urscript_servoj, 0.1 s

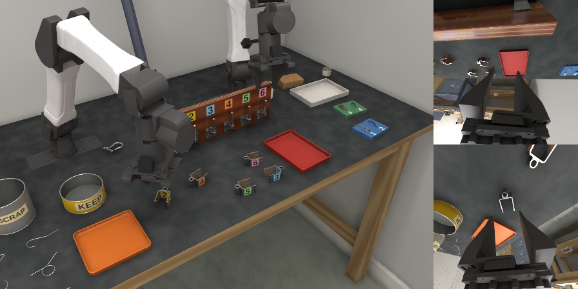R joints 20 26 83 70 97 61, 401 -159 71, 5 -10 -99, 66 75 -4, 52. L joints 16 -12 107 68 90 0, 295 229 157, 29 -9 -95, 28 96 -1, 44. Camera 1024 -395 645, -68 43 -59, 54 84 -1
servoj([0.3409, 0.4508, 1.4549, 1.2182, 1.6861, 1.0577]) # right
rq_move(78) # right
servoj([0.2862, -0.2144, 1.8661, 1.1789, 1.5630, 0.0051]) # left
rq_move(105) # left

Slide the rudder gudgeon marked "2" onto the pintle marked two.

servoj([0.2862, -0.2207, 1.8727, 1.1789, 1.5630, 0.0051]) # left
